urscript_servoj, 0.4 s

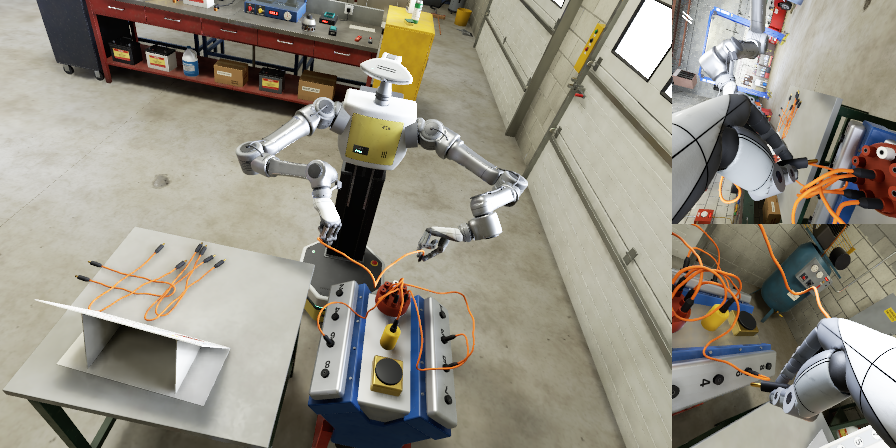R joints 62 49 -51 116 45 -72 35, 698 -111 274, 26 -8 -96, 78 60 16, 0, tips 17 40 134, 17 60 135, 7 48 68, -12 47 60. L joints 56 68 -40 99 127 -59 -90, 669 224 269, 47 -39 -80, 38 90 -22, 0, tips 17 -40 133, 18 -60 134, 7 -49 67, -11 -47 60. Torso joints 779. Base. Camera 1643 -83 1200, -75 0 -66, -13 98 14
servoj([1.0821, 0.8554, -0.8842, 2.0167, 0.7896, -1.2619, 0.6028]) # right
rq_move(255) # right
set_thumb([0.017, 0.040, 0.134]) # right
set_index([0.017, 0.060, 0.135]) # right
set_middle([0.007, 0.048, 0.068]) # right
set_ring([-0.012, 0.047, 0.060]) # right
servoj([0.9720, 1.1860, -0.7025, 1.7248, 2.2140, -1.0243, -1.5639]) # left
rq_move(255) # left
set_thumb([0.017, -0.040, 0.133]) # left
set_index([0.018, -0.060, 0.134]) # left
set_middle([0.007, -0.049, 0.067]) # left
set_ring([-0.011, -0.047, 0.060]) # left
set_torso([0.779])
set_base([0.000, 0.000, 0.0000])

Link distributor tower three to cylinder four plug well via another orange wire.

servoj([0.9528, 0.7574, -0.9485, 1.9087, 0.4437, -1.0850, 0.6174]) # right
set_thumb([0.022, 0.074, 0.117]) # right
set_index([0.024, 0.029, 0.117]) # right
servoj([0.8179, 1.1664, -0.7082, 1.7843, 2.1281, -0.8176, -1.8173]) # left
set_thumb([0.018, -0.070, 0.119]) # left
set_index([0.023, -0.030, 0.116]) # left
set_torso([0.772])
set_base([0.000, 0.000, -0.0002])
